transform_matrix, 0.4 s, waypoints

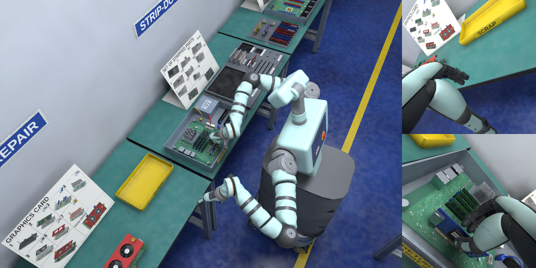R 463 161 67, 0 0 -100, 100 -3 0, 19, tips 13 24 105, 18 55 105, 4 55 106. L 319 489 113, 0 0 -100, -87 -50 0, 81, tips 13 10 103, 18 -89 104, 3 -90 105. Base. Camera -15 1029 1511, 32 -50 -80, -88 -47 -6
right matrix: 0.032 0.999 0.004 0.463 1.000 -0.032 -0.001 0.161 -0.001 0.004 -1.000 0.067; gripper: 0.019; thumb: 0.013 0.024 0.105; index: 0.018 0.055 0.105; middle: 0.004 0.055 0.106
left matrix: 0.501 -0.865 -0.004 0.319 -0.865 -0.501 0.000 0.489 -0.003 0.004 -1.000 0.113; gripper: 0.081; thumb: 0.013 0.010 0.103; index: 0.018 -0.089 0.104; middle: 0.003 -0.090 0.105
base: 0.000 0.000 0.000

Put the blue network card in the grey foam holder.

right matrix: 0.031 1.000 0.001 0.462 1.000 -0.031 -0.004 0.161 -0.004 0.001 -1.000 0.059; thumb: 0.013 0.023 0.104
left matrix: 0.501 -0.865 -0.004 0.319 -0.865 -0.501 0.001 0.489 -0.002 0.003 -1.000 0.113
